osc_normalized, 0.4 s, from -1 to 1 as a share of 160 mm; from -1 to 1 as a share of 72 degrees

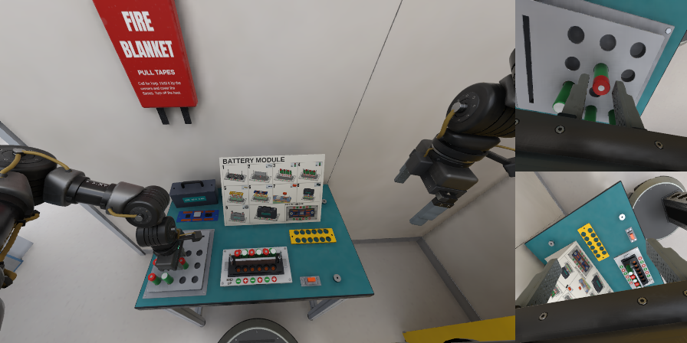R 374 -354 375, 0 0 -100, -96 28 0, 110. L 366 252 56, 0 0 -100, -100 -2 0, 32. Base. Head -2 45. Camera 132 -2 708, 71 -2 -70, -3 -100 0

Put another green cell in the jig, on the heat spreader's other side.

[0.000, 0.000, 0.000, 0.000, 0.000, 0.000, -1.00, 0.000, -0.003, -0.005, 0.000, 0.000, 0.000, 0.82, 0.000, 0.000, 0.000, 0.000, 0.000]
